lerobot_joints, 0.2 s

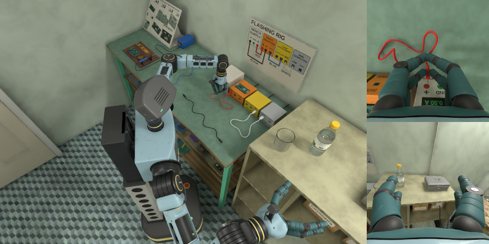R joints 20 56 44 121 -98 75 -100, 456 -410 471, 96 28 -7, 29 -94 18, 112, tips 19 -66 131, 19 66 131, -19 66 131, -19 -66 131. L joints 56 81 -60 92 89 -91 -47, 423 465 60, -8 -5 -100, -54 84 0, 0, tips 18 3 131, 19 -6 132, -19 -10 131, -19 10 131. Torso joints 656. Base. Camera 153 -582 1157, 1 61 -80, 99 -12 -7
{"right_j1.pos": 19.6, "right_j2.pos": 55.9, "right_j3.pos": 44.3, "right_j4.pos": 121.0, "right_j5.pos": -98.3, "right_j6.pos": 74.9, "right_j7.pos": -100.3, "right_grip.pos": 100, "right_thumb_x.pos": 18.6, "right_thumb_y.pos": -65.8, "right_thumb_z.pos": 131.2, "right_index_x.pos": 18.6, "right_index_y.pos": 65.7, "right_index_z.pos": 131.2, "right_middle_x.pos": -18.6, "right_middle_y.pos": 65.7, "right_middle_z.pos": 131.2, "right_ring_x.pos": -18.6, "right_ring_y.pos": -65.7, "right_ring_z.pos": 131.2, "left_j1.pos": 56.4, "left_j2.pos": 80.6, "left_j3.pos": -59.8, "left_j4.pos": 92.0, "left_j5.pos": 88.6, "left_j6.pos": -91.1, "left_j7.pos": -47.3, "left_grip.pos": 0, "left_thumb_x.pos": 18.3, "left_thumb_y.pos": 3.4, "left_thumb_z.pos": 130.8, "left_index_x.pos": 18.6, "left_index_y.pos": -6.0, "left_index_z.pos": 131.9, "left_middle_x.pos": -18.6, "left_middle_y.pos": -9.9, "left_middle_z.pos": 130.9, "left_ring_x.pos": -18.6, "left_ring_y.pos": 9.8, "left_ring_z.pos": 130.9, "t1.pos": 656.0, "forward.pos": 0.0, "left.pos": 0.0, "turn_left.pos": 0.0}

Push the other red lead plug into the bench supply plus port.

{"right_j1.pos": 19.6, "right_j2.pos": 55.9, "right_j3.pos": 44.3, "right_j4.pos": 121.0, "right_j5.pos": -98.3, "right_j6.pos": 74.9, "right_j7.pos": -100.4, "right_grip.pos": 100, "right_thumb_x.pos": 18.6, "right_thumb_y.pos": -65.8, "right_thumb_z.pos": 131.2, "right_index_x.pos": 18.6, "right_index_y.pos": 65.7, "right_index_z.pos": 131.2, "right_middle_x.pos": -18.6, "right_middle_y.pos": 65.7, "right_middle_z.pos": 131.2, "right_ring_x.pos": -18.6, "right_ring_y.pos": -65.7, "right_ring_z.pos": 131.2, "left_j1.pos": 56.2, "left_j2.pos": 80.0, "left_j3.pos": -59.9, "left_j4.pos": 91.3, "left_j5.pos": 87.8, "left_j6.pos": -90.9, "left_j7.pos": -49.3, "left_grip.pos": 0, "left_thumb_x.pos": 18.3, "left_thumb_y.pos": -19.0, "left_thumb_z.pos": 116.7, "left_index_x.pos": 18.6, "left_index_y.pos": 27.4, "left_index_z.pos": 107.2, "left_middle_x.pos": -18.6, "left_middle_y.pos": 21.9, "left_middle_z.pos": 110.1, "left_ring_x.pos": -18.6, "left_ring_y.pos": -22.0, "left_ring_z.pos": 110.1, "t1.pos": 656.0, "forward.pos": 0.0, "left.pos": 0.0, "turn_left.pos": 0.0}
